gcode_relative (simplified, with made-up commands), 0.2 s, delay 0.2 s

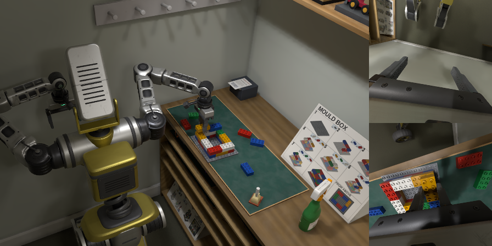R 138 -510 90, 0 -1 -100, 100 -6 0, 31. L 333 73 175, 0 0 -100, 0 100 0, 110. Base. Camera -1031 236 1216, 68 -38 -63, -46 -89 3

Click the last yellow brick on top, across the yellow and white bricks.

T1 G91 G1 X-0.1 Y0.1 Z-5.9 A0.0 B0.0 C0.0 S20.6
